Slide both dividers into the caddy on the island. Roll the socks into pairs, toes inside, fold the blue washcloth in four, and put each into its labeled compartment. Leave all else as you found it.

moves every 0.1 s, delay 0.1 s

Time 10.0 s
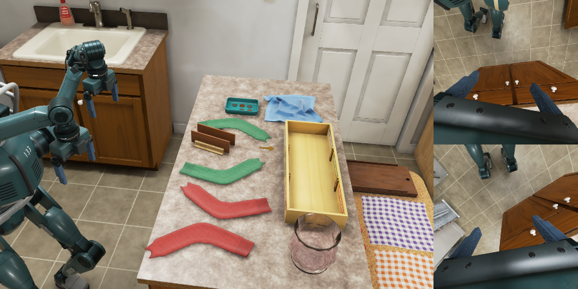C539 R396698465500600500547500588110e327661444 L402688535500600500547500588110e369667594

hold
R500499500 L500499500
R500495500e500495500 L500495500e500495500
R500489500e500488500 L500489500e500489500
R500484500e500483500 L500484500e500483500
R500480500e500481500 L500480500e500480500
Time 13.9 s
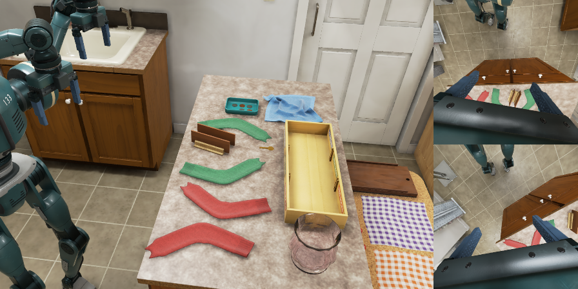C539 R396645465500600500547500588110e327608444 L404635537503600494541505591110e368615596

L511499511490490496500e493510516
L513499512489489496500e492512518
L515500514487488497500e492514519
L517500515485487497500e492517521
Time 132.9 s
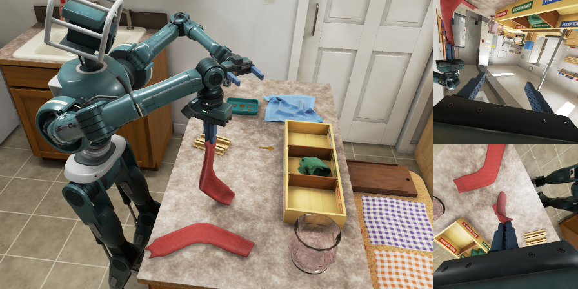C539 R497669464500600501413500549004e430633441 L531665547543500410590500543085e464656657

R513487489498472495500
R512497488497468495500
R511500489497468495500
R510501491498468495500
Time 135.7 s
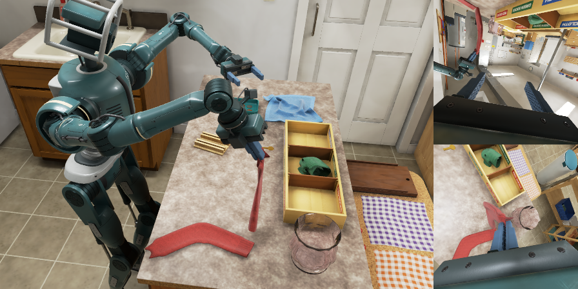C539 R530658434550586507582455464004e435644438 L531665547543500410590500543085e464656657

R509500492485473493500
R508499493488477494500
R506499494491483495500
R503500498495490497500
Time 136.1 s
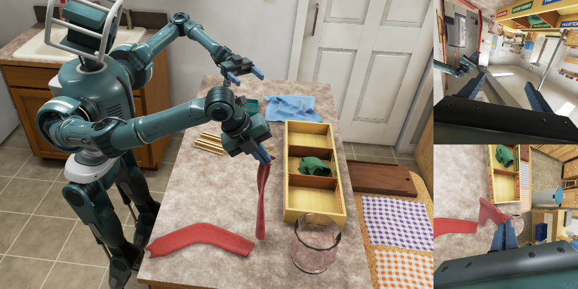C539 R533658430555583510583444507004e437645439 L531665547543500410590500543085e464656657

hold
hold
hold
hold
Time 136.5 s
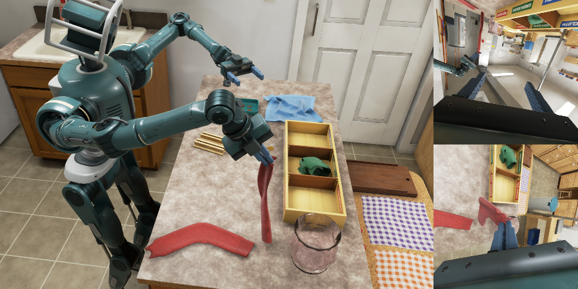C539 R534658430557582512580442517004e437646439 L531665547543500410590500543085e464656657

hold
R499500499
hold
hold
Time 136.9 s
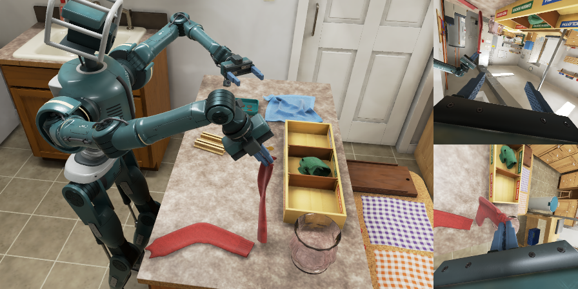C539 R534658429556582512580442516004e437646439 L531665547543500410590500543085e464656657

hold
hold
hold
hold
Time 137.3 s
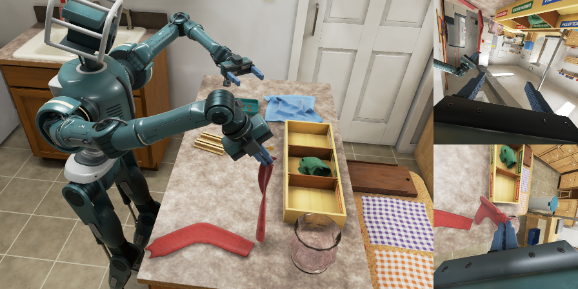C539 R534658429556582512580442516004e437646439 L531665547543500410590500543085e464656657

hold
hold
hold
hold
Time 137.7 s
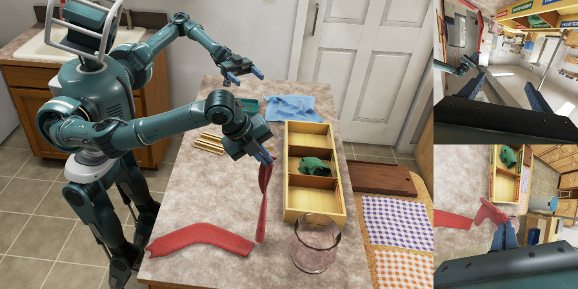C539 R534658429556582512580442516004e437646439 L531665547543500410590500543085e464656657

hold
R494508502500498500500
R486517503500497501500
R475524498499497503500
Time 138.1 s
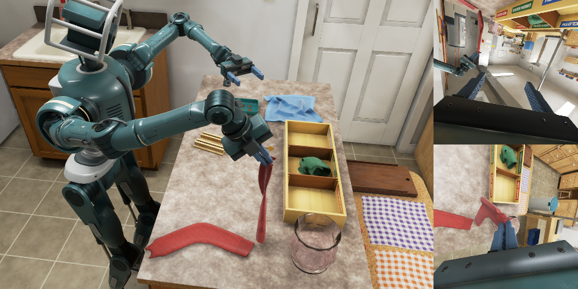C539 R533659430556582512580443517004e436647437 L531665547543500410590500543085e464656657

R466525493498498505500
R458523490497498508500e467506474
R454520490497497510500
R453521490497497510500
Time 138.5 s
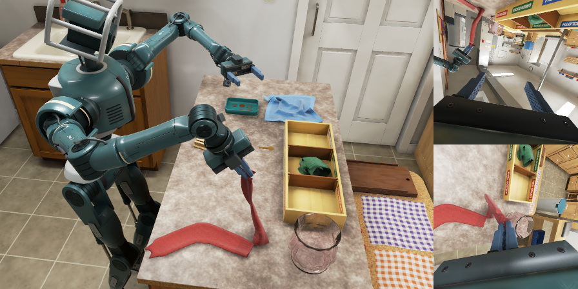C539 R519669428550586511583449521004e423652424 L531665547543500410590500543085e464656657

R455524489497497510500
R458528489496497511500
R460531490496497511500
R462534491496496512500
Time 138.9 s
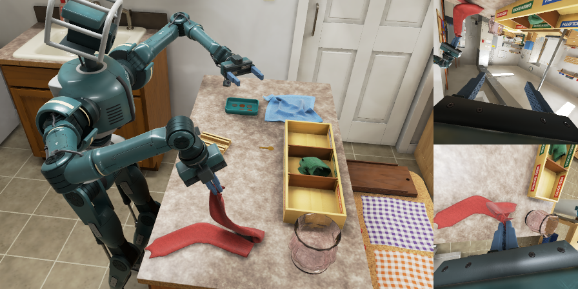C539 R500679423537593508589462527004e410656417 L531665547543500410590500543085e464656657

R464536491496496514500
R468537492496496516500
R471536493496495517500
R473535493496495517500
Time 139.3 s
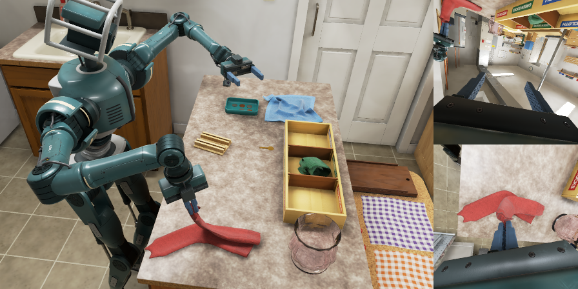C539 R485695420518598504592482534004e403660413 L531665547543500410590500543085e464656657

R473534493496495516500
R473534494496496514500e496506498
R475532494497497512500e495505498
R480526495498498508500
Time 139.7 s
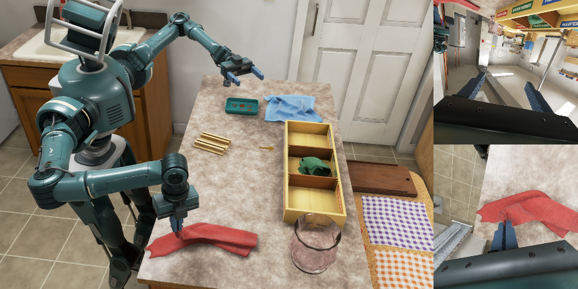C539 R473710417494600499591506541004e402664412 L531665547543500410590500543085e464656657

R485521496499499504500
R488518497
R490516498500500500523
R494509499
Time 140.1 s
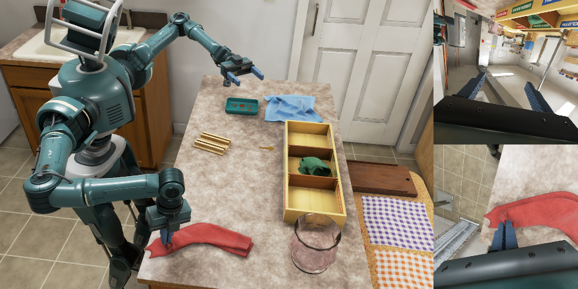C539 R466720415487599497590514542004e398667411 L531665547543500410590500543085e464656657

hold
R500500500
hold
hold
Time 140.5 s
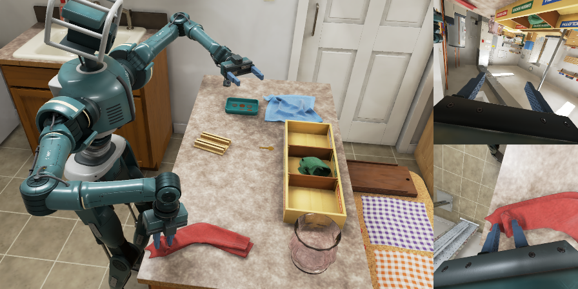C539 R464722415487599497590513542026e397668411 L531665547543500410590500543085e464656657

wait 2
R500490500
R500479500
R501470500
R503469501500500500532
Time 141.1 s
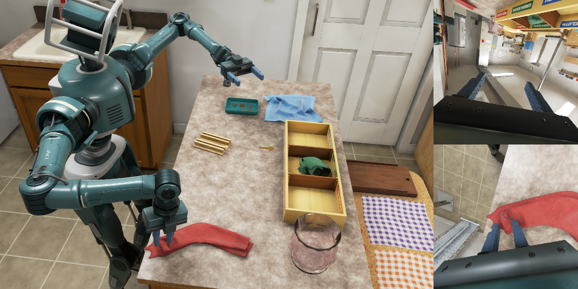C539 R464718415487599497590513542027e397666411 L531665547543500410590500543085e464656657

R518476506500502498500
R534486511500504497500
R544494514501505496500
R547499515501505494500e535493513
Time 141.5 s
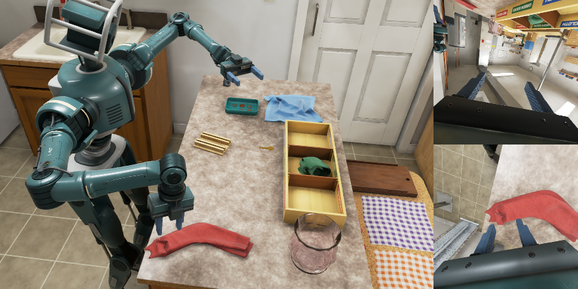C539 R471708417489599497591511540049e404663413 L531665547543500410590500543085e464656657

R547501515501505494500e535494515
R545500515501505494500
R537500513501504495500
R527500509500503496500
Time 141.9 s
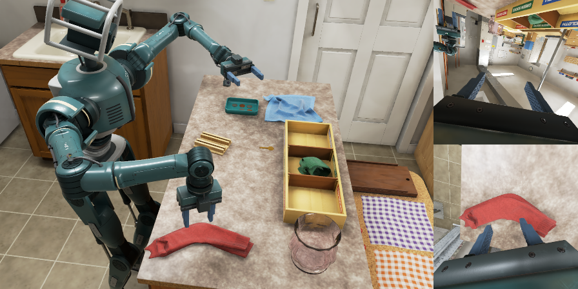C539 R491707423497600500594503533059e419661419 L531665547543500410590500543085e464656657

R514500504
hold
hold
hold
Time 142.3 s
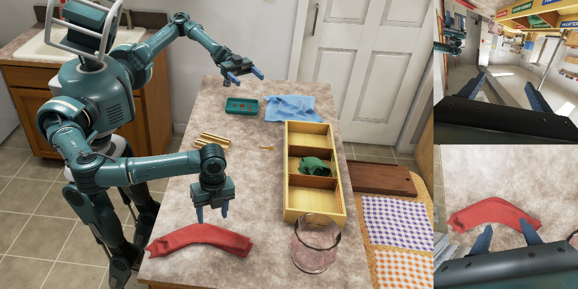C539 R499707426500600500595500530059e424661422 L531665547543500410590500543085e464656657

R500509499500501500500
R500519498500502500500
R500529497500502500500
R500532496500502500500
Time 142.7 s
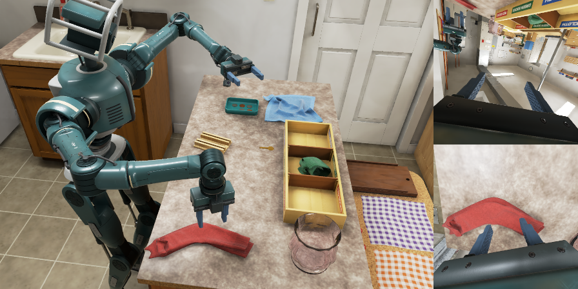C539 R499711425500600500596500529059e424662422 L531665547543500410590500543085e464656657

R500529498500502500500
R500524499
R500518500
R500512500
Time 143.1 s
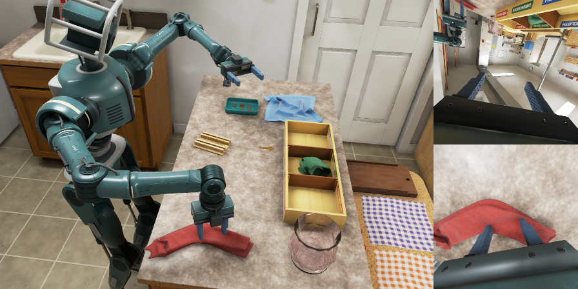C539 R499724424500600500596500526059e424668421 L531665547543500410590500543085e464656657

R500506500
R500504500500500500490
R500504500500500501490
R499504500500500501490
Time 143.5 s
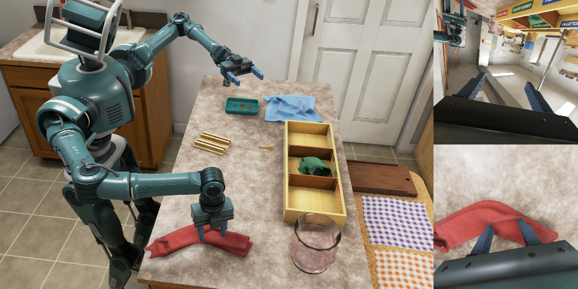C539 R499725424500600500596500526050e424669421 L531665547543500410590500543085e464656657

R499504500500500500490
R499504499500500500490
R500504499500500500490
R500504500500500501490
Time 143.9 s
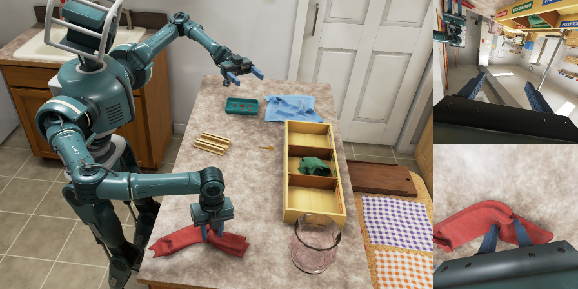C539 R499725424501600499596500526031e424669421 L531665547543500410590500543085e464656657

R500504500501500501490
R500504500501500501490
R500504500500500500490
R499504500500500500492
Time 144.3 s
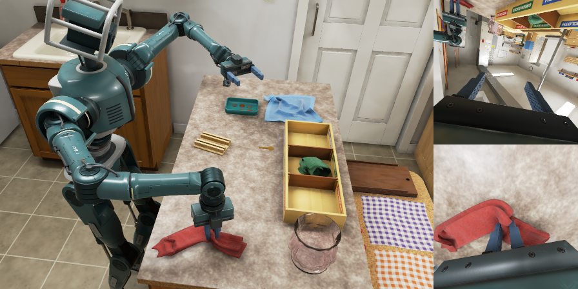C539 R499725424500600500597500526013e424669421 L531665547543500410590500543085e464656657

R499504499500500501494
hold
hold
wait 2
R500492500 L496500491500502500500
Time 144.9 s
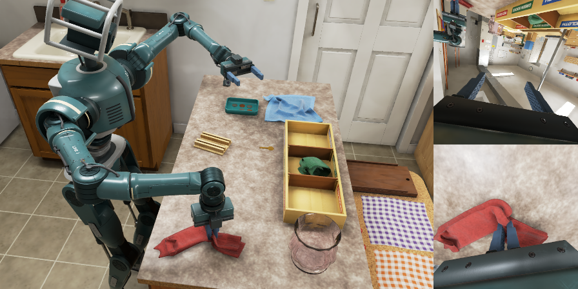C539 R499725424500600500597500526007e424669421 L531665547543500410590500543085e464656657

R500478500 L491499481501505499500
R501466500 L483498468501509499500
R500460500 L475498458501512499500
R500458502500502499500e501479504 L467500451501514500500
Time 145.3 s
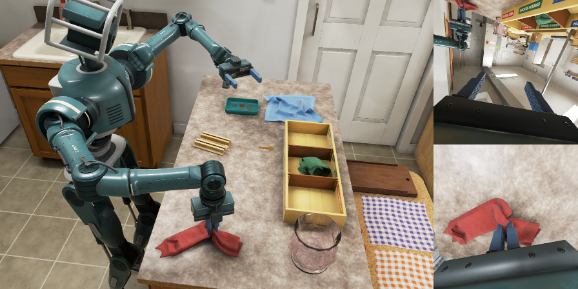C539 R499717424500600500597500526007e424666421 L527664540536500407593499536085e467654653

R500459504500507498500 L464500448500515500500
R500462510500517497500 L462501451499515500500
R501466517500526496500 L464502457499513501500e520497473
R501472520500531495500 L472502469499510501500e514496480
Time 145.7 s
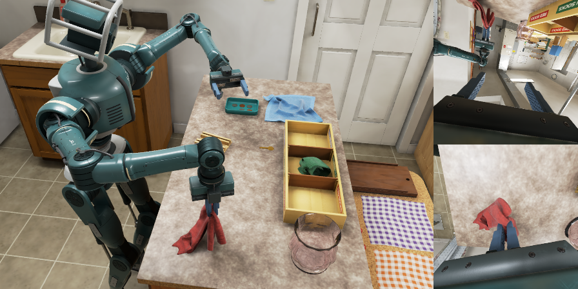C539 R499700426503600500599497514007e424658423 L512664518516501401599499516085e477652642

R501475521500532494500 L481501480500506500500e510500486
R500477521501533494500 L490501491500503500500
R501477521501533494500
R501477520501533495500 L500500500
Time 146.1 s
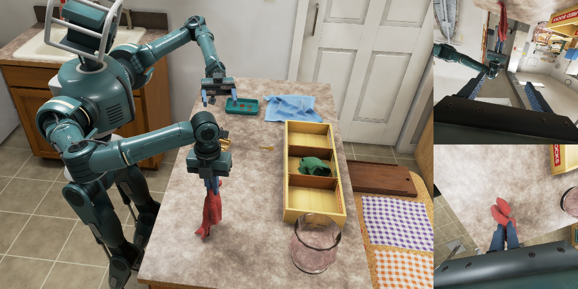C539 R499689435510599497594489468007e422652423 L504665509505500400600500505085e482652635

R500477520501533495500
R500477519500533494500
R500477519500533494500
R500477519501533494500
